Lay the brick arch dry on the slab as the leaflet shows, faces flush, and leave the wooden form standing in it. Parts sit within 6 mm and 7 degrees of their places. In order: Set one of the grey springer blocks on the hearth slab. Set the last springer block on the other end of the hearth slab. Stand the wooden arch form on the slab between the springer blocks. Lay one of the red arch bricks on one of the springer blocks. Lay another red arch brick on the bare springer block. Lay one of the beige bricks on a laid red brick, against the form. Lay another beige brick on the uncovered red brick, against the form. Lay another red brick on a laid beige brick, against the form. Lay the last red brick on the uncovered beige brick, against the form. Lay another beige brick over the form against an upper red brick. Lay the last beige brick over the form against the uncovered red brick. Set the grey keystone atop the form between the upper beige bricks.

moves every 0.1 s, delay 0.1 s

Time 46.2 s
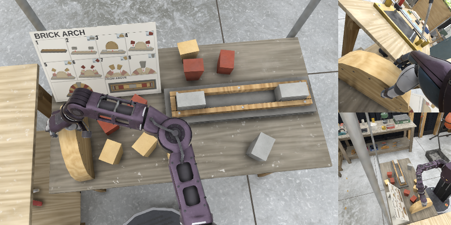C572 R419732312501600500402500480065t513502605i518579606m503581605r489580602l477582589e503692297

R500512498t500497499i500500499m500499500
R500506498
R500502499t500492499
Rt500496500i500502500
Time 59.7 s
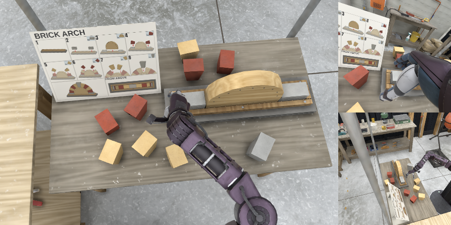C572 R498722327466593513533499594076t513495604i518583605m503584605r489584603l477582589e550688248

hold
hold
hold
hold
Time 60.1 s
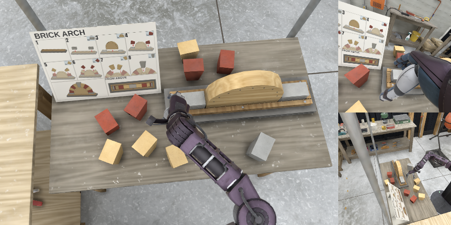C572 R498723327465593512533500594076t513495604i518583605m503584605r489584603l477582589e549688247

hold
hold
R490505499500503502500
R479511498500507503500
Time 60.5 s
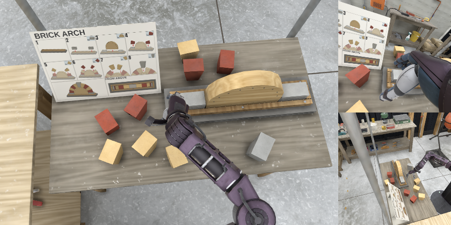C572 R497723327465593513533499594076t513495604i518583605m503584605r489584603l477582589e549687247

R465519496501512504500
R457523495501515505500
R451526493501517506500
R448527491501518505500e460501526
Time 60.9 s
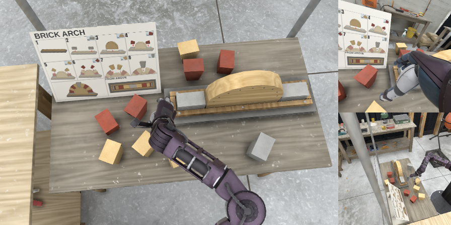C572 R486730326463591518546501589076t513495604i518583605m503584605r489584603l477582589e543688252

R446527490502519504500e451499527
R446526489503520503500e442492525
R449525490503520502500e435488521
R454523491503518500500e433491516
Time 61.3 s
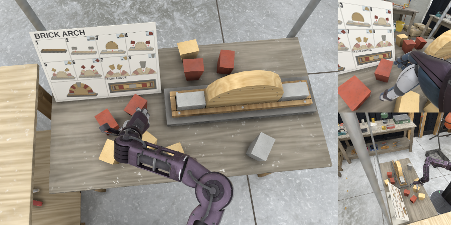C572 R465741324463588530567502574076t513495604i518583605m503584605r489584603l477582589e524688263

R464519494503514500500e443497510
R475516496502511500500e457499505
R487509498
hold
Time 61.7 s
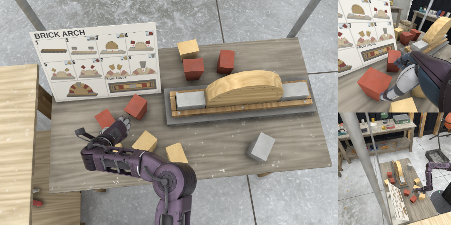C572 R451748322470587540580500560076t513495604i518583605m503584605r489584603l477582589e501685268

hold
hold
R499499499
R497502501
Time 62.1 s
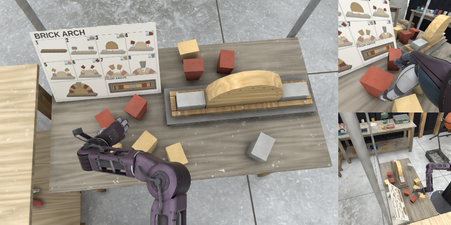C572 R449750322471587541582500557076t513495604i518583605m503584605r489584603l477582589e499685268

R495508503
R493515506
R493519508
R493519509t500507501i500498500m500498500r500496500l500498501
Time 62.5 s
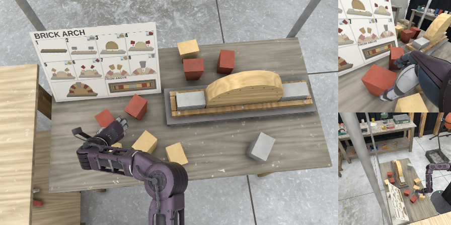C572 R447753323471587541582500558076t513495604i518583605m503584605r489584603l477582589e497688268

R493517508501500500500t500521501i500490501m500494500
R494514506t500509501i500497500m500498500
R496512504t501522499i500489501m500493500
R498507502t500492499i500502499m500499500e493503500
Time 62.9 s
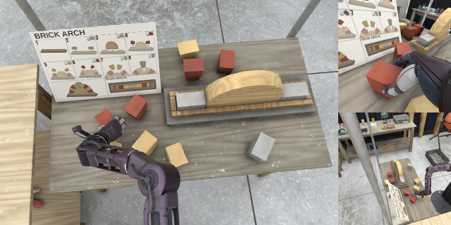C572 R445760327471587541582500557059t513507605i518577606m503580605r489580603l477580590e493694269

R499504501t500490499e495501500
R500500500t499486498i500505499
Rt500494499
Rt500505500i500495500m500495500r500496500l500496502
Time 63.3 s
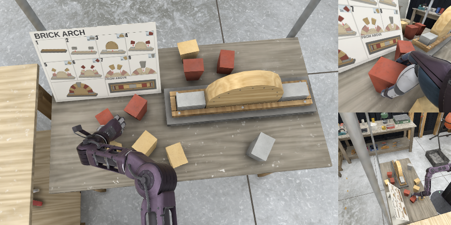C572 R444763328471586541582500557064t513501605i518578605m503578605r489580603l477580590e491695269

hold
Rt500507500i500495500m500495500r500496500l500496502
Rt500506500i500495500m500495500r500496500l500494501
Rt500506500i500495500m500495500r500496500l500494501
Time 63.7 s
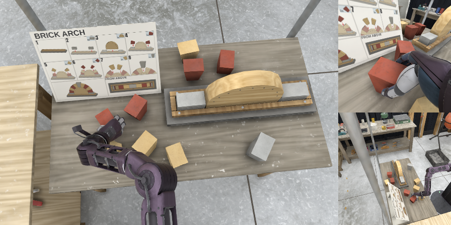C572 R444762328471586541582500557058t513504604i518574605m503574605r489576602l477576591e491695269

Rt500506500i500499500m501500500r500496500l500497500
Rt500501500i500499500m501500500r500493500l499498499
Rt501517499i500491500m500495500
Rt502534493i499481498m500489498r501496499
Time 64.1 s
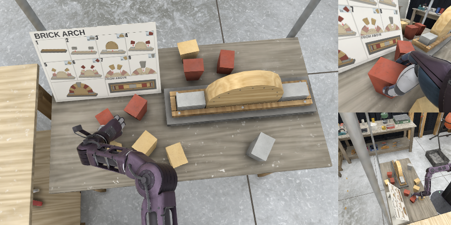C572 R444762328471586541582500557053t513507604i518573605m504573605r489572603l478569593e491695269

Rt504545485i499475495m500487497r501494499
hold
Rt504544484i500474495m500486497l500498500
hold
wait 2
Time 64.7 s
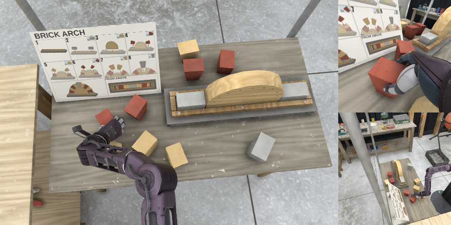C572 R444762328471586541582500558048t513510605i518571605m503571605r489572602l477566592e491695269

R499495499
R499489499
R500479500500499499500
R501470500500496499500
R503461501499491497500
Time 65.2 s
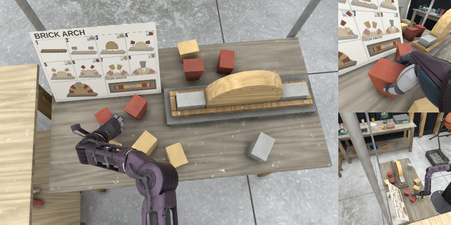C572 R444758328471587540581500559048t513510605i518571605m503571605r489572602l477566592e492693269

R505457504498487496500e517473496
R509454509497485494500e518471494
R514454514497483492500
R519456519498483490500
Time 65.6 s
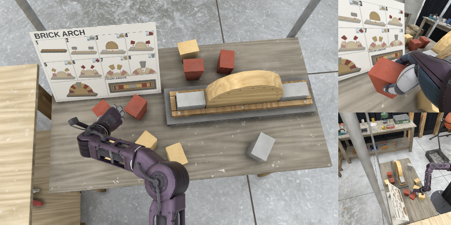C572 R446744330470589533571498570048t513510605i518571605m503571605r489572602l477566592e498683268

R524462522498484488500
R528470523499485486500
R531477521499486486500
R534484518498488485500
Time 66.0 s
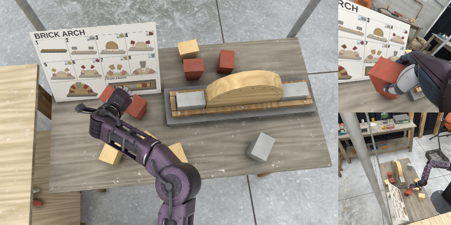C572 R457729340480595524551489585048t513510605i518571605m503571605r489572602l477566592e505677265

R536488516498489484500
R536494513498489483500
R535498510498489483500
R534501508498490482500
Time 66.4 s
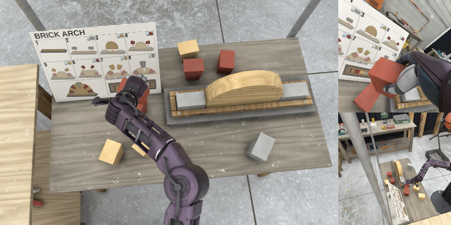C572 R472726346498598518534483593048t513510605i518571605m503571605r489571602l477566592e510677265

R532502507498491482500e510511501
R531503506497492482500
R531504505497493482500
R529504504497493482500t501543483m501486497
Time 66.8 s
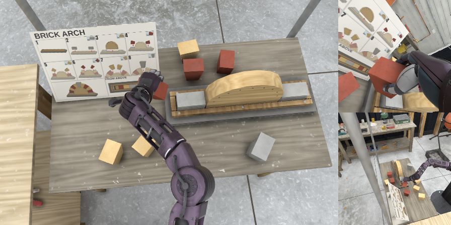C572 R486728349520597515517481597048t514510605i518571605m503571605r489571602l477566592e514681265

R527505502496494482500e505510501
R527506500496494481500e505509501
R526508499495494481500e503507501
R524509497495494482500e502504501
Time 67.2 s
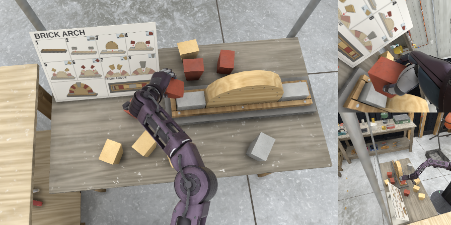C572 R499732350543590512504484599048t514510604i518571605m504571605r490571602l477566592e516684265

R523510496495495482500e504509501
R522511496495496482500
R520512496495496482500
R516511497495496484500
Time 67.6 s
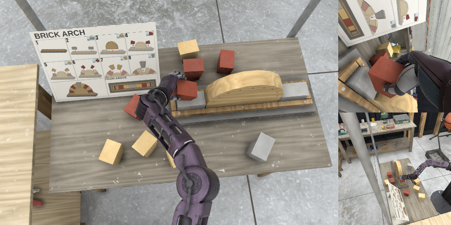C572 R509736350562578509495492600048t514510604i518571605m504571605r490571602l477566592e517687265

R512509498496497486500
R510508498497498489500
R507507498497499492500
R504503498
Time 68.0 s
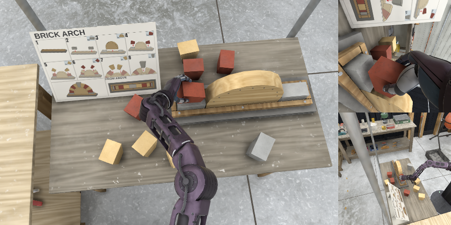C572 R515741349575566508490499599048t514510604i518571605m504571605r490571602l477566592e516690266

hold
hold
hold
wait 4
R500499498501500497500
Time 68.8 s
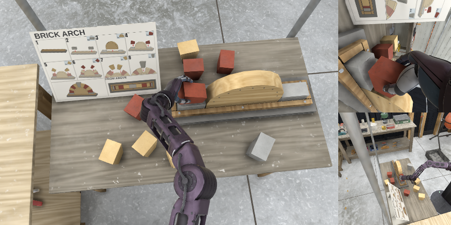C572 R516742349576565507490501599048t514510604i518571605m504571605r490571602l477566592e516690266

R502502498501500496500
R504506498500500495500
R506508499500501496500
R505507499e501512501
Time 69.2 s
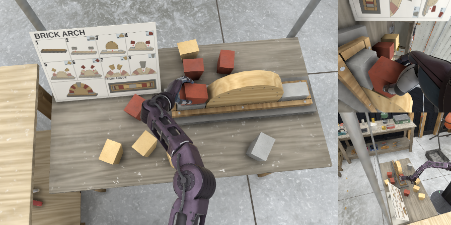C572 R517744349579561507490501599048t514510604i518571605m504571605r490571602l477566592e515692267

R504505499
Rt500543484
hold
R499498498
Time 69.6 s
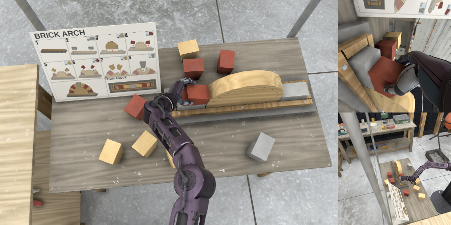C572 R519746349580560507491501600048t514510604i518571605m504571605r490572602l477566592e516695267

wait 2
R500499498t499524495i499486498m500493499r500497500
Rt501500500i500499500m500499500r500499500
Rt500498500i500502500m500502500r500502500l500502500
Rt500496500i500504500m500504500r500504500l500505500
Rt500488499i500510500m500510500r500511500l500508500
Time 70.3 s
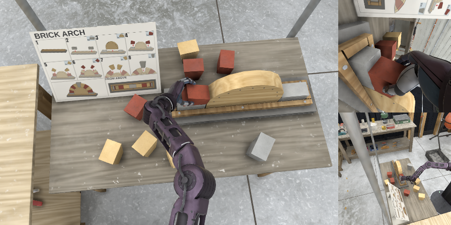C572 R519746349580560507491501600052t514508604i518573605m504573605r490573602l477566592e516695267

Rt499487499i500512500m500512500r500511500l500510498
Rt499493500i500506500m499505500r500504500
Rt499500500i499497500m499498500r500498500l500505498
R495496499t500499501i499499500m499500500r500501500l500506498
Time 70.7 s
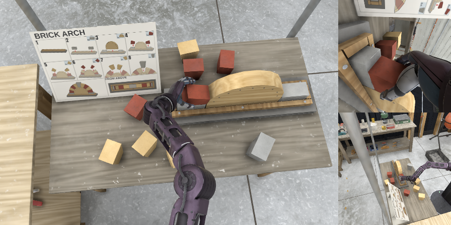C572 R519746349580560507491501600075t513496604i518584605m504584605r489583602l477576591e516695267

R488490498
R480485497500499500500l500506498
R476482496500498500500
R476485495499495502500
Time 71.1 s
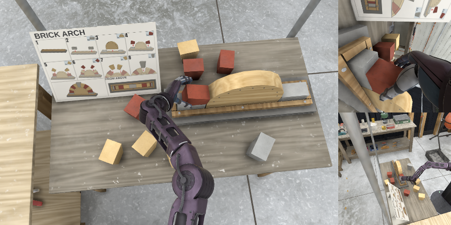C572 R515743349580560507490501600076t513495605i517583605m503583605r489584603l477582589e514694267

R477488494498490504500
R477492492497486505500
R475494491496484506500
R471496490496482507500
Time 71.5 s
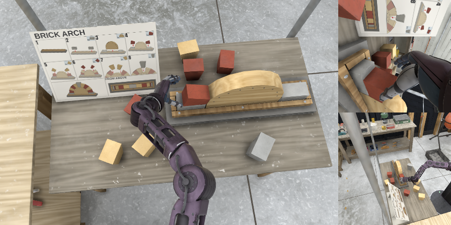C572 R507739348577563514481502598076t513495605i517583605m503583605r489584603l477582589e516690266

R469496489496482507500e512492495
R469498487496482507500e512492494
R469501486496482507500
R469503486496482507500
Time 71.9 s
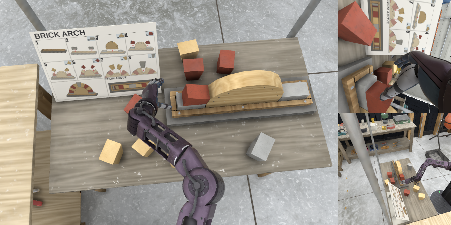C572 R493738344564571529455505589076t513495605i517583605m503583605r489584603l477582589e521687264

R468506486496482508500
R467509486495482508500
R467512485495482507500
R466515486495482507500
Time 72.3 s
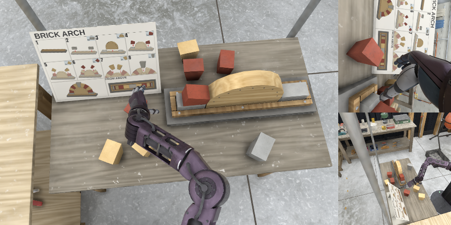C572 R482740340550578538436504577076t513495605i517583605m503583605r489584603l477583589e524687263

R467517488496483507500e497506502
R472518491496486506500
R480516494497490505500
R489512497498494503500
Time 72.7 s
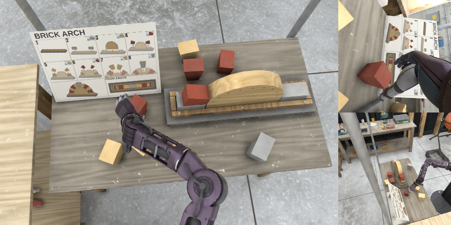C572 R467748335531585543418501557076t513495605i517583605m503583605r489584603l477583589e523690264

R495506498499497502500
hold
hold
hold
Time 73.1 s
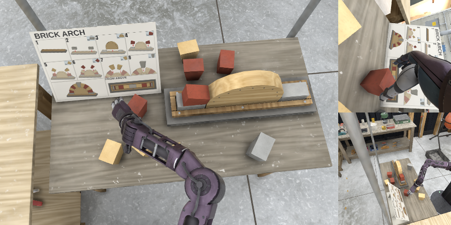C572 R464751335526587543415500552076t513495605i517583605m503583605r489584603l477583589e522692264

hold
hold
R500500499
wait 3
R501506502
R503513506
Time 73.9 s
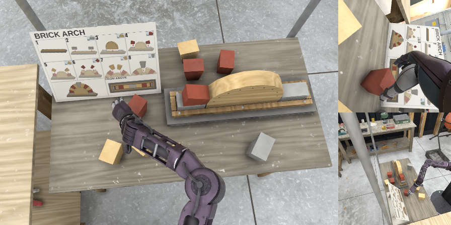C572 R464751335526587543415500552076t513495605i517583605m503583605r489584603l477583589e522692264

R504518509
R505519510t500504500i500496500m500496500r500496500l500498501
R505519509
R505517507
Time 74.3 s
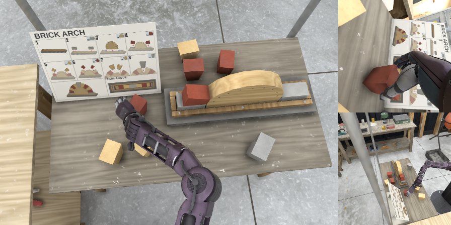C572 R466759339526587543415500552071t513497605i517581605m503582605r489582602l477582589e520696265

R504513505t500503500i500498500
R503509504t500515501i500492501m500496500
R501505502t500504500i500497500m500499500
Rt500497499i500502500
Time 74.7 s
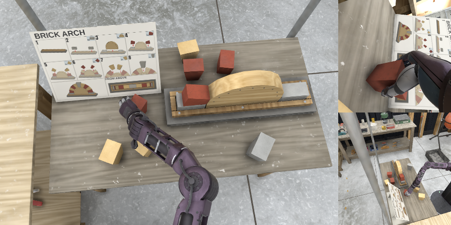C572 R468764341526587543415500552058t513506606i517575606m503578605r489580602l477581589e519700266

Rt500492499
Rt500501499i500497500m500495500r500496500l500496502
Ri500497500m500495500
Ri500497500m500495500r500496500l500496502
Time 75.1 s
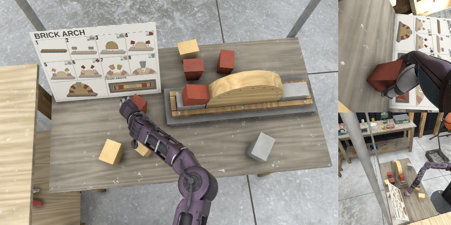C572 R468764341526587543415500552061t513503605i517576606m503576605r490578602l477579590e519700266

Rt500505500i500497500m500495500r500496500l500497501
Rt500505500m500495500r500496500l500495501
Rt500505500i500497500m500498500r500496500l500495500
Rt500507500m500498500r500494500l499497500
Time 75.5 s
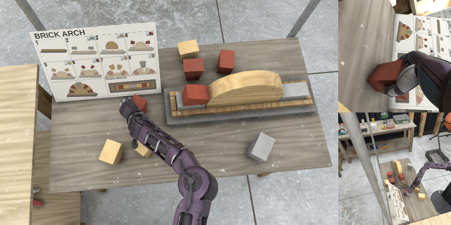C572 R468764341526587543415500552053t513507604i517573606m503572606r490573602l478572592e519700266

Rt501525496i500489499m500493498l499503499
Rt503540489i500481498m500489498
Rt504545485i500479497m501487497r500494499l500502499
Rt504545484i500477496m501485497
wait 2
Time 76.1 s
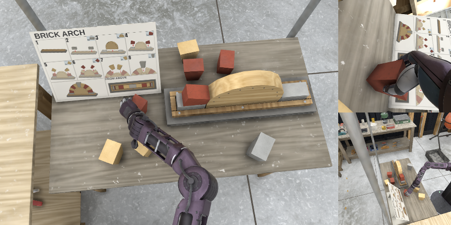C572 R468764341526587543415500552049t513510605i518571605m504571605r489571602l477572592e518700266

Rt504545483
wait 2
R499495499
R499489499
R499481499500500501500
R500473499499501503500e504483498
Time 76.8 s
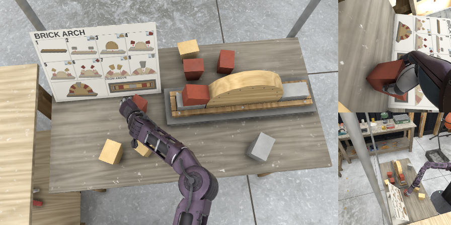C572 R468763341526587542415500552048t516510605i518571605m504571605r489571602l478572593e519699266

R501464498496502506500t500544483i499476496m500485497r501494499l500502500e508482496
R502461497494503509500e510485496
R504463496493503510500e511489496
R504467496493503509500e509490496
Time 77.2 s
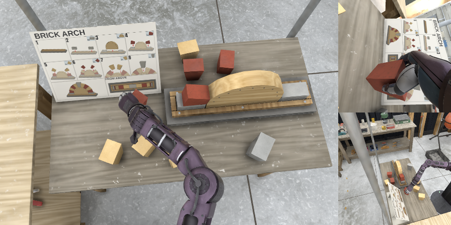C572 R468750341519591536417496555048t515510605i517571605m503571605r490570602l478573592e522693265

R504472497494502508500e508493496
R503479497495501506500e505496498
R502487497
Rt499544483l499499500
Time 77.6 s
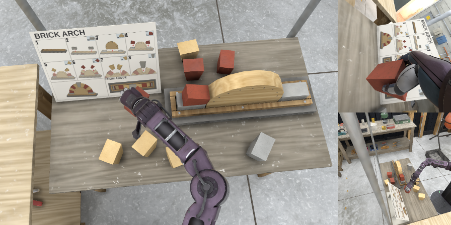C572 R470741340511595528419492558048t515510605i517571605m503571605r490570602l478573592e525690263

hold
hold
R499496498
R499490498e500491500
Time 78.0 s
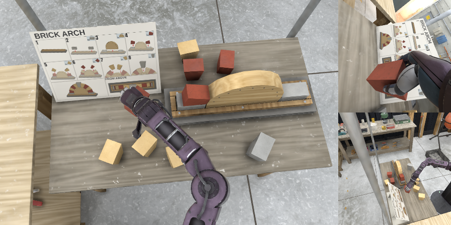C572 R470741340511596528419492558048t513510605i517571605m503571605r490571602l477572592e525690263

R499481498l500499500e500482500
R499472498e500475500
R499468498e500474500
R499467498e500473500
